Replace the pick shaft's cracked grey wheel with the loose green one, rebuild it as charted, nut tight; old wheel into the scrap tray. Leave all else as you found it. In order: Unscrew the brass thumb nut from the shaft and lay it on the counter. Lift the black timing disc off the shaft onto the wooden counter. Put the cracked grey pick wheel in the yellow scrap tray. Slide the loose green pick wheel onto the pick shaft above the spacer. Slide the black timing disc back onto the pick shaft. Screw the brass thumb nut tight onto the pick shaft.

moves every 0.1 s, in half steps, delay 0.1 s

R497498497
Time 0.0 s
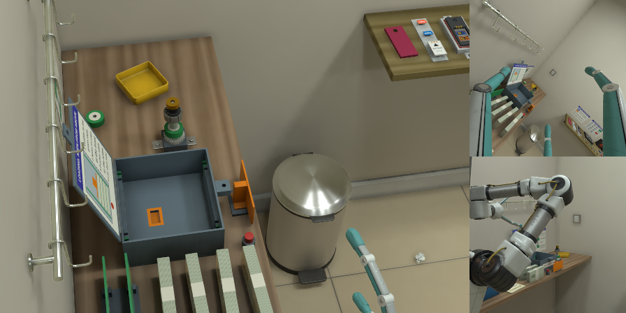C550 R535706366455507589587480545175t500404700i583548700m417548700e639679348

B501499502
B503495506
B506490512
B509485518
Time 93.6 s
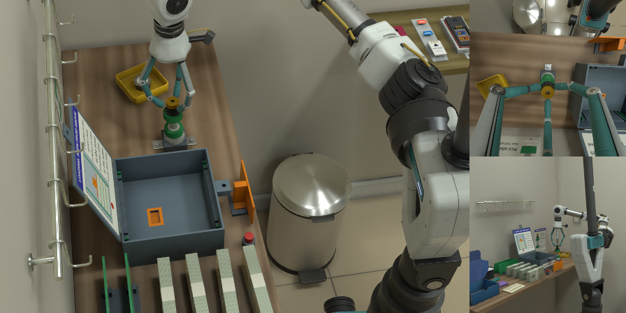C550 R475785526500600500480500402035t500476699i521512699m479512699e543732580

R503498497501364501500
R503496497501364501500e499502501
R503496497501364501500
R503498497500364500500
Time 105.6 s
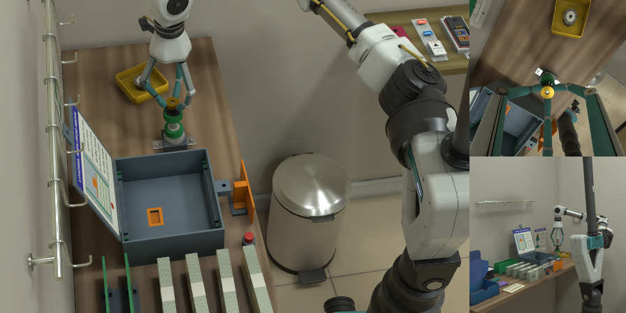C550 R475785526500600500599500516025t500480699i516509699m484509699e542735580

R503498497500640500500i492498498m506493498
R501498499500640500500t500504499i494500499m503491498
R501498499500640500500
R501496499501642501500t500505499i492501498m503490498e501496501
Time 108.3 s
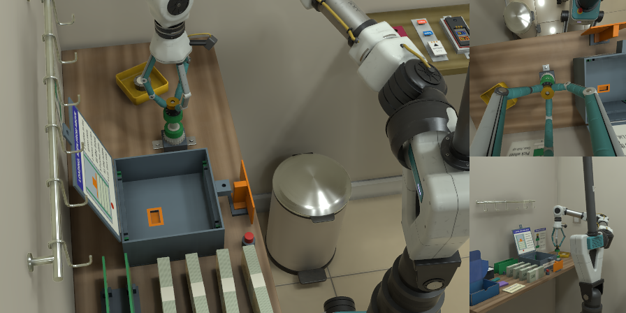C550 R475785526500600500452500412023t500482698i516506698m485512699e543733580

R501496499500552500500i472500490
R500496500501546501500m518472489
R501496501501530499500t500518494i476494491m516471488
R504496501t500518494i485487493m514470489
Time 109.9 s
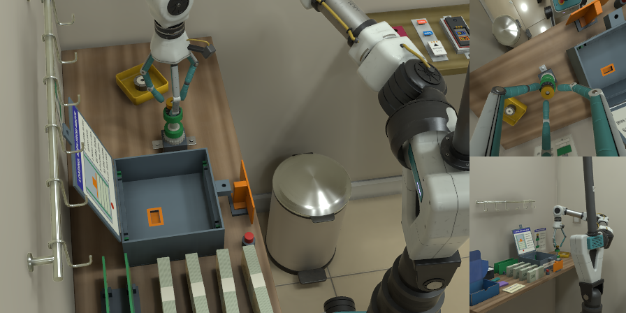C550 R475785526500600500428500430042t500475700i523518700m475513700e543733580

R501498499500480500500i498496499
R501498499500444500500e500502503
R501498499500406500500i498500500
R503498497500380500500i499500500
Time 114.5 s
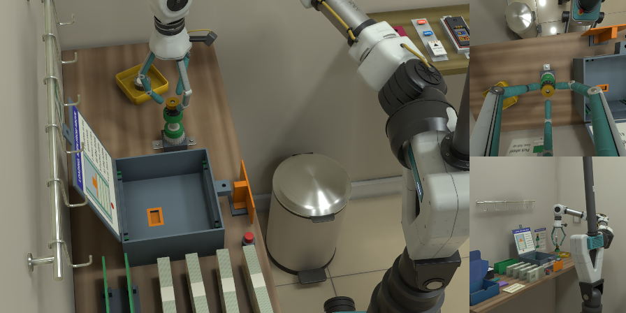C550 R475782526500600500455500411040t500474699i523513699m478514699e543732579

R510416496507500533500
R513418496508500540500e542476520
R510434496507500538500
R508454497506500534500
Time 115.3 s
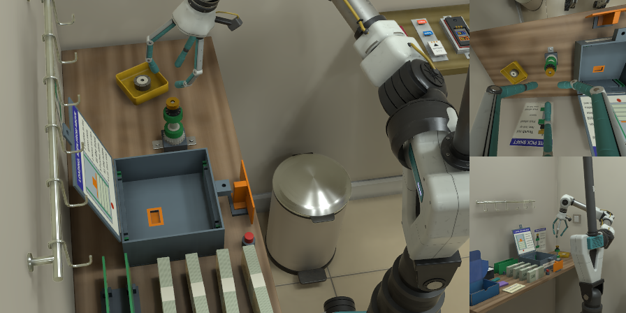C550 R475763526468595506457491410049t500469699i527516699m473516699e552726584

hold
hold
hold
hold
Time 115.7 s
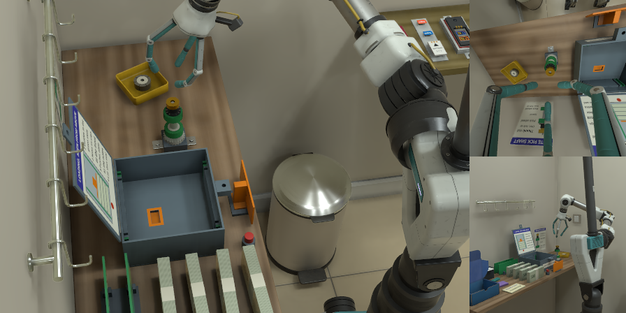C550 R475763526468595506457491410049t500469699i527516699m473516699e552726584

hold
hold
hold
hold
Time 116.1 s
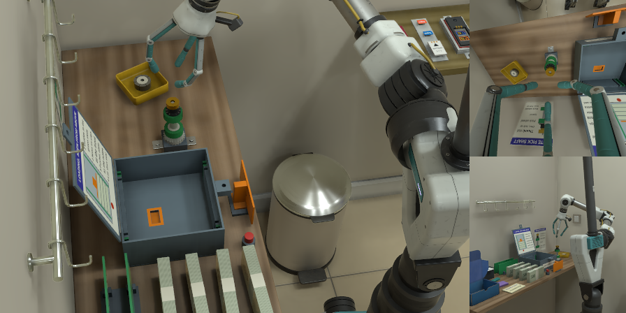C550 R475763526468595506457491410049t500469699i527516699m473516699e552726584

done
